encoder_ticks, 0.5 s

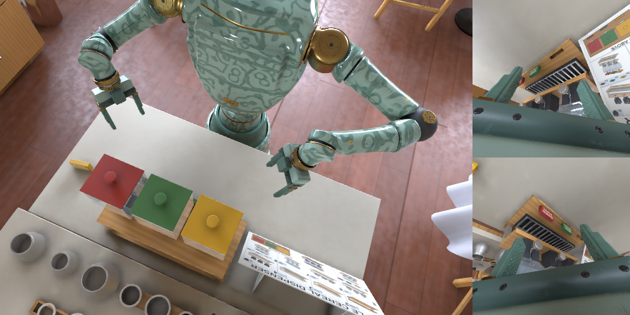R joints 28 47 -6 133 123 -134 38, 395 -253 263, 22 35 -91, -86 51 -2, 87. L joints 70 75 -65 133 108 -82 23, 396 239 259, 22 -35 -91, 84 54 0, 87. Torso joints 330. Base. Camera 792 211 1153, -42 -10 -90, -38 92 7
2363,2581,1982,3560,3451,522,2482,87,2845,2900,1313,3564,3280,1110,2310,87,330,0,0,2048

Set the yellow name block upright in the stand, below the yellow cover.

2359,2580,1986,3558,3451,522,2478,87,2847,2897,1313,3565,3280,1107,2315,87,330,1,92,2049
